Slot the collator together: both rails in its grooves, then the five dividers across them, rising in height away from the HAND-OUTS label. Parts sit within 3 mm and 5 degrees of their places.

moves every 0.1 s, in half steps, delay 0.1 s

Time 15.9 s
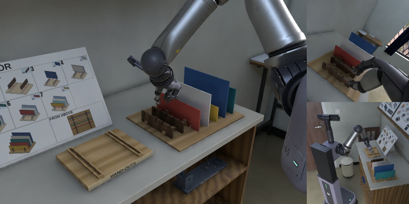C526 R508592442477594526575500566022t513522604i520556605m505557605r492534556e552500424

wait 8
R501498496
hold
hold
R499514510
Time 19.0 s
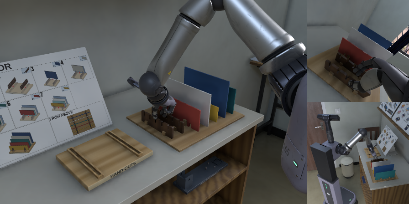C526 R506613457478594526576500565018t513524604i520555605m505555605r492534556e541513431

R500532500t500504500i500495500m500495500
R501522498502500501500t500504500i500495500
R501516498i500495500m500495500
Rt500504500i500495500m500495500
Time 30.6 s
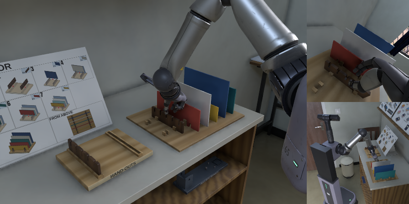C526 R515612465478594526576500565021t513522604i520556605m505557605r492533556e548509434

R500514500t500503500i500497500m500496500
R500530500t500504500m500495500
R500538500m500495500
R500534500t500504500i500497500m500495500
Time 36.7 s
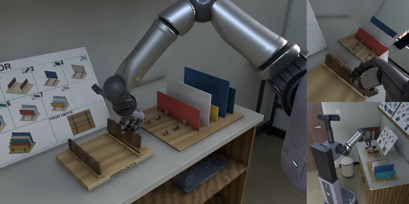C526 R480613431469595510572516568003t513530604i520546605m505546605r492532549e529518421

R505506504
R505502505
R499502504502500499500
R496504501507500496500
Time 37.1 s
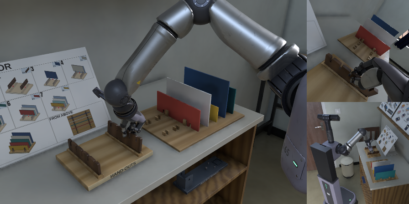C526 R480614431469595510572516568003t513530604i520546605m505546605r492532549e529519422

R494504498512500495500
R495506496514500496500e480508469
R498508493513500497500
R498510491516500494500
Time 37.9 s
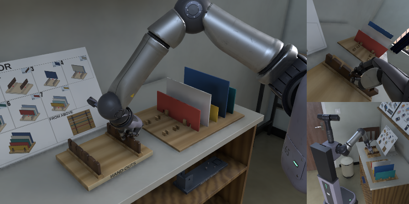C526 R479617430476594524572501569003t513530604i520546605m505546605r492532549e523523413

hold
hold
hold
R502500499t500509497i499495498m500495498
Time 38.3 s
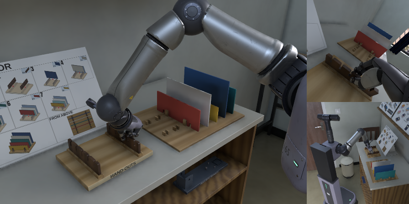C526 R479617430476594524572501569003t513530604i520546605m505546605r492532549e523523413

R503496497t500499500i500499500m500499500
R501496496t500498500i500502500m500501500
R501492496t500498500i500503500m500503500
R501480496t500497500i500504500m500504500
R501464498t500493500i500509500m500510500r500500502
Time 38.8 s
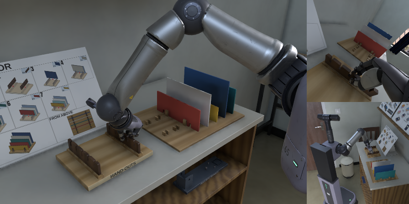C526 R479617430476594524572501569007t513527604i520547605m505547605r492532549e523523413

R501446498t500492500i500511500m500511500r500501504
R502432499
R501422498r500501504
R502422499r500501503
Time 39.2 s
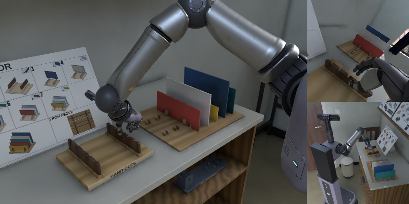C526 R479609430476594524572501569025t513520604i520558605m505558605r492532552e526518413

R501442496
hold
Rr500501501
hold
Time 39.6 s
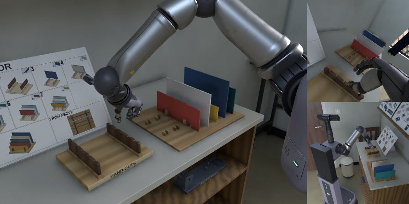C526 R479599430476594524572501569027t513519604i520559605m505559605r492533555e530513414

hold
hold
R502494499
R502482499e501482496
R502470499e501470496
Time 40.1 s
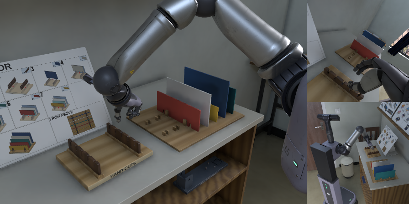C526 R479599430476594524572501569028t513519604i520559605m505559605r492534555e530513414

R501466498e499464498
R501476498e498476499
hold
hold
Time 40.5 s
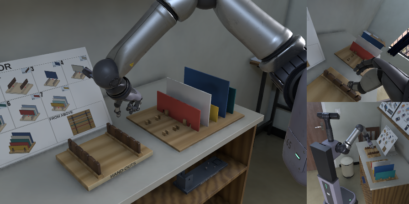C526 R479594430476594524572501569028t513519604i520559605m505559605r492534555e530508414

hold
hold
R503496497 B498499500
B490494500
B477487499
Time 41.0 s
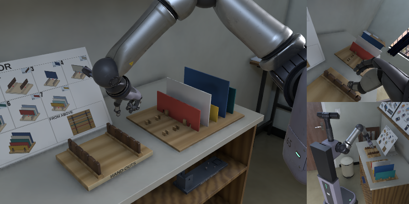C526 R479594430476594524572501569028t513519604i520559605m505559605r492534555e532508415

B464480499
B454474498
B449471498
B448471498
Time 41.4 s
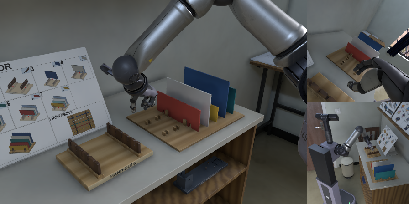C526 R496594439476594524573501569028t513519604i520559605m505559605r492534555e550507424

B452474498
B461478499
B472484499
B486492499
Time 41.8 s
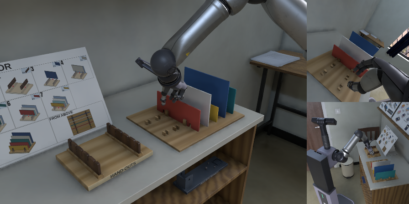C526 R516593449476594524573501569028t513519604i520559605m505559605r492534555e567508433

hold
hold
hold
hold
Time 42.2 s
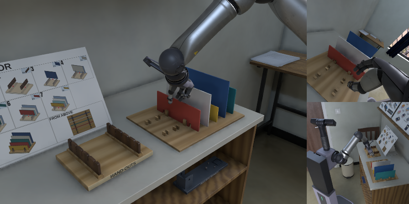C526 R517594450476594525573500568028t513519604i520559605m505559605r492534555e568508433

hold
hold
hold
R512494516
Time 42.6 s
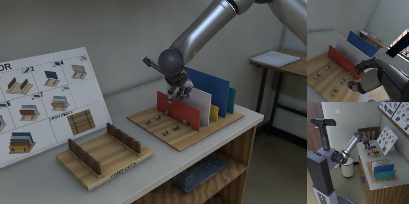C526 R517594450476594524573501568028t513519604i520559605m505559605r492534555e568508433

R529490537501500498500
R543482560502502492500
R553478571504506487500
R558472583506508479500
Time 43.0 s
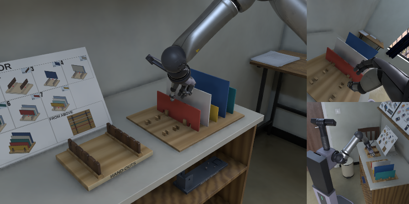C526 R521593455477594525573500568028t513519604i520559605m505559605r492534555e571506436

R564470591508510471500
R567466600510512465500
R568466604510512463500
R564468603510512465500
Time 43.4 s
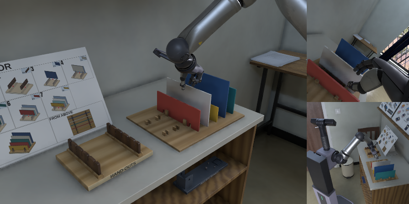C526 R533587473496595530576484563028t513519604i520559605m505559605r492534555e577505444

R562474598509510469500
R556480589508508477500
R552488581506506485500
R546496567e517500519
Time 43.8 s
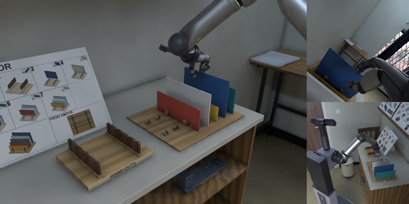C526 R543583490513593534575468558028t513519604i520559605m505559605r492534555e579506449

R539502555
R526508539
R518512524
R509510511
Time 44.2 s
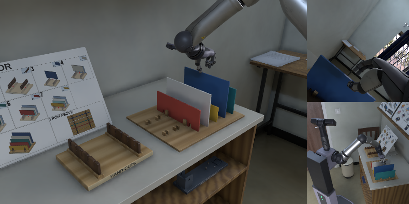C526 R549584499515593535575466557028t513519604i520559605m505559605r492534555e581506451

R505506504
hold
hold
hold
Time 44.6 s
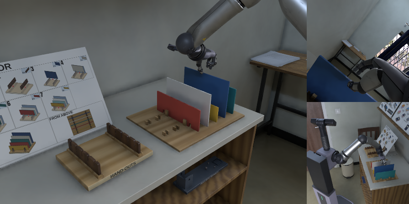C526 R550585500515592535575466557028t513519604i520559605m505559605r492534555e581507452

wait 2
R501514498t500505500i500496500m500495500
R501530496
R501540496i500496500m500495500
R499536496t500501500i499500500m500499500
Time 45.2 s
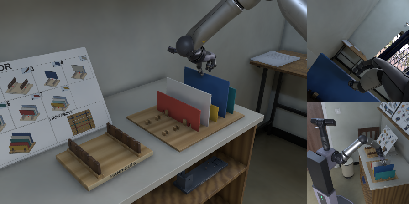C526 R550589500515592535575466557019t513523604i520556605m505555605r492534555e580509452

R494528492t501508498i499496499m500496499r500500499
R489520488t500502500i500498500m500499500r500499500
R491510489t500507498i500496499m500496498r500500499
R494504492t499498501i500500501m500501501r500500501
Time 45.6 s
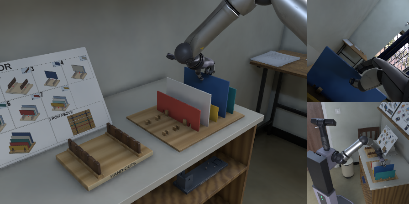C526 R548594499515592535575466557013t513527604i520553605m505552605r492534555e577511452

Rt500505499i500498500m500497499r500500499
Rt501511496i499495498m500494498r500500498
Rt500498500i501500500m500501500r500500501
Rt500494502i500502501r500500501
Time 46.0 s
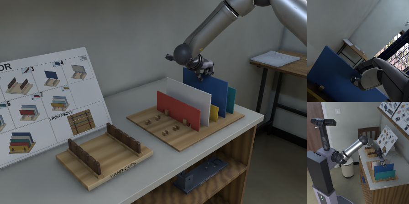C526 R548594499515592535575466557003t513533602i519550604m505549604r492534554e577511452

Rt502511498
Rt503516496m500502501
hold
hold
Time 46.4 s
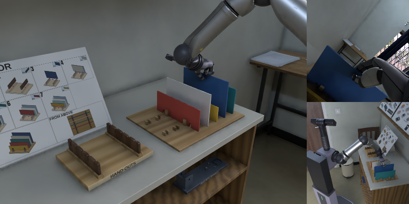C526 R548594499515592535575466557001t515540601i520554606m505554606r492534555e577511452

Rt500504499i500498499m500497499
Rt500502499
hold
hold
Rt500503499
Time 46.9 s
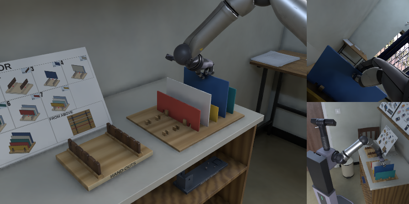C526 R548594499515592535575466557001t515540602i520554605m505554605r492534555e577511452

Rm500498499
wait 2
Rt502514492
Rt502515491
Rt502514492
Rt501510495i499495499m500495499
Rt501507496m500494498
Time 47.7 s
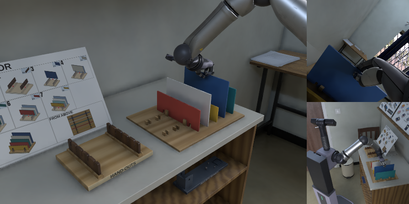C526 R548594499515592535575466557000t516545599i520557606m506557606r492534555e577511452

hold
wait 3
R501472498
R501446498
R499418498500494500500
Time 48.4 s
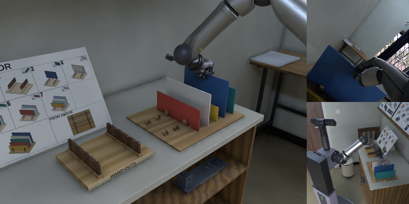C526 R548592499515592535575466557000t515544599i520556606m506556606r492534555e578510452

R496402499500486500500
R484388499500478500500
R471378500502470501500
R453376497502464499500
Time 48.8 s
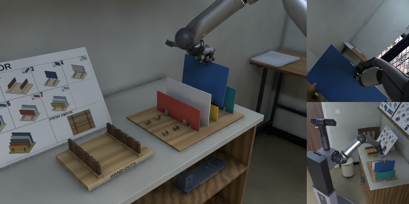C526 R547578499513593535571467562000t516544599i520556606m506555606r492534555e584503450

R439380489502460499500
R422394474502458499500
R410410458502456499500
R400434441504454499500
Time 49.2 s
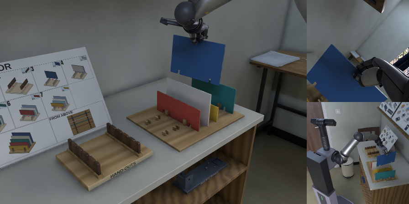C526 R535557497504592539554465577000t516544599i520556606m506555606r492534555e589496445

R396454427504452501500
R397476417504452501500
R400490412502452501500
R403502410502452499500
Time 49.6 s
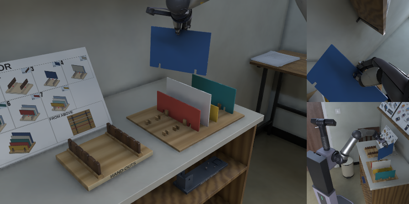C526 R518550485494591540531464588000t516544599i520556606m506555606r492534555e585496439

R405508411502452499500e467506464
R405514411502452501500e466510465
R405518411502450501500e466514467
R405520411502450501500
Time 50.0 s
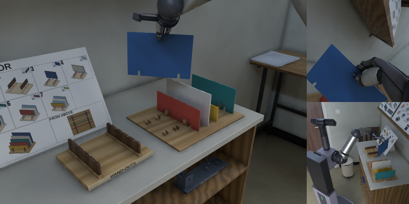C526 R501551471483591538505462592000t516544599i520556606m506555606r492534555e579497433

R405524411502452501500
R403526410502452501500
R403530410502452501500
R400532412502452501500
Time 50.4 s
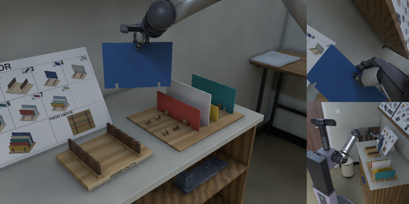C526 R486555458475591534482461590000t516544599i520556606m506555606r492534555e574501429

R402536414502454501500
R405540417502458501500
R412544421502462501500
R423546433502468501500
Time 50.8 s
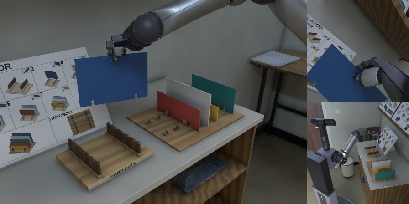C526 R467562441466590526456460581000t516544599i520556606m506555606r492534555e563511423

R435548442502472501500
R452550457501478502500
R467550470499482502500
R482544482499488502500
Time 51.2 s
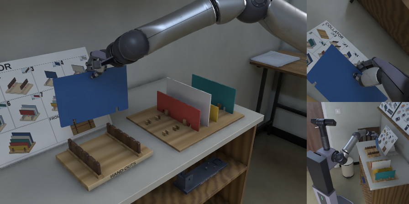C526 R456571431463590521444460573000t516544599i520556606m506555606r492534555e557520420

R494534492
hold
R502508499
hold
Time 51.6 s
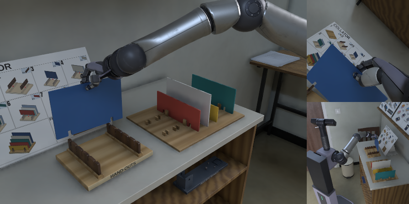C526 R455577430462590520442460570000t516544599i520556606m506555606r492534555e556522420

hold
hold
hold
hold
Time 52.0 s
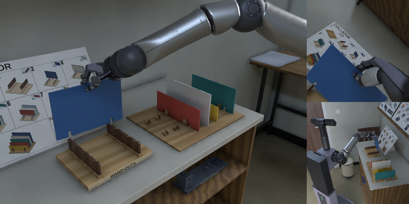C526 R454577430462590520442460570000t516544599i520556606m506555606r492534555e556523420

hold
hold
R503496497
R505496497
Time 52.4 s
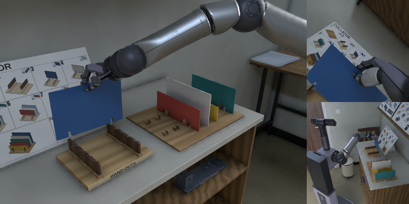C526 R454577430462590520442460570000t516544599i520556606m506555606r492534555e556523420

hold
hold
R502496499
hold
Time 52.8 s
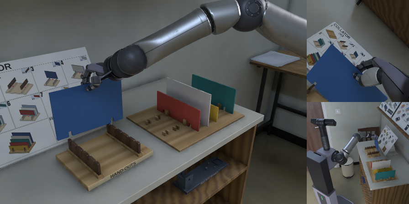C526 R455577430462590520442460570000t516544599i520556606m506555606r492534555e556522420

hold
R500500500502488501500
R499504502502478501500
R501510504502478501500
R502514501
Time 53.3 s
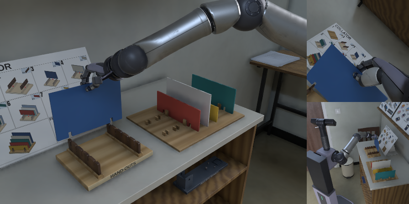C526 R454577430460590518438459567000t516544599i520556606m506555606r492534555e557521421

R502518499
R501520496
R503522497
R502522499
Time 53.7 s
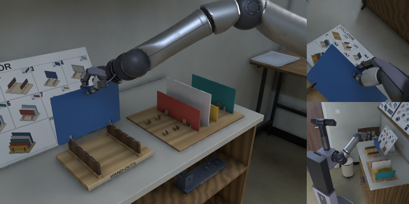C526 R454581431460590516434459563000t516544599i520556606m506555606r492534555e556522422

R502520499
R502518499
R502514499
R502512499
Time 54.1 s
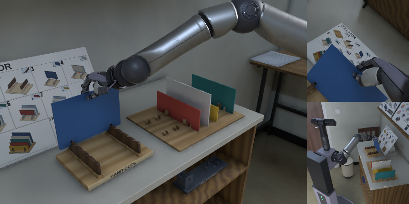C526 R454585431459590516434459563000t516544599i520556606m506555606r492534555e555524422

hold
hold
hold
hold
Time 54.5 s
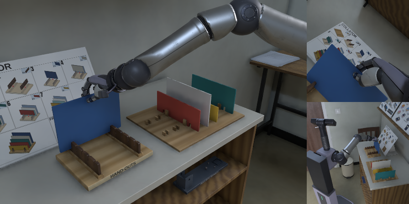C526 R454586431459590516434459563000t516544599i520556606m506555606r492534555e555525422

R503502497
R503508497
R503512497
R503512497
R503510497
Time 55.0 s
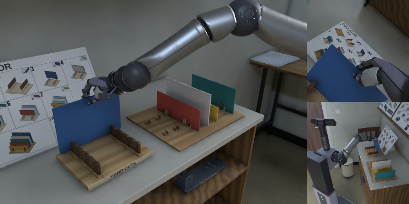C526 R454588430460590516434459563000t516544599i520556606m506555606r492534555e555526421

R502506499
R502502499
hold
hold
hold
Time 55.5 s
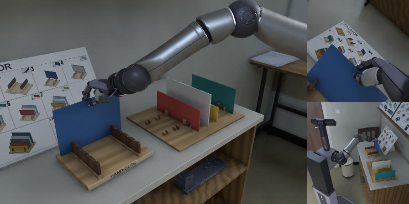C526 R454589430459590516434459563000t516544599i520557606m506555606r492534555e554526421

Rt500506497i499496499m500496499
R503496497t500502499i500499500m500499500
Rt500499500i500501500m500501500
R503490497t500498500i500502500m500502500
R501470498t500497500i500503499m500503499
R504448501500504500500t500496501i500504500m500504500
R518430511500514500500t498484504i500505500m500506500e517460499
R533424522498526499500t498482504i500501500m499502500
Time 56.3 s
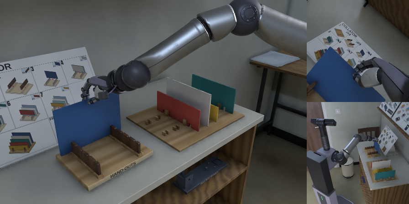C526 R454584431460590517435459564007t516540600i520561606m506559606r492534555e556523422

R554434536498538499500t498483504i500498500m499499500
R567450548498544501500t498489502
R578468555498548501500
R580482556498548499500t499496500
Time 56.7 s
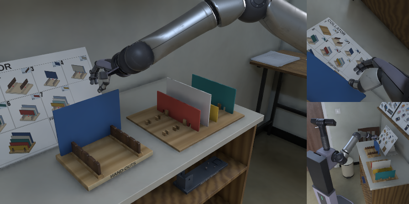C526 R461575436463590522447460575025t513523604i520560606m505560606r492534555e559516422

R578492553498548499500
R575500550498548499500
R574504548498548499500
R572506547498548499500
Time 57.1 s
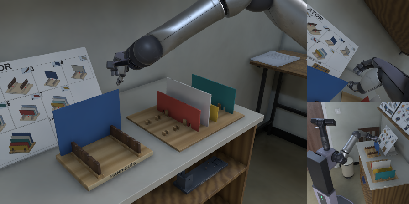C526 R474573446470590530470461587028t513519604i520560606m505559606r492534555e563511424

R572508547498548499500
R570508547500548500500
R570510545500548500500
R569510542498548499500
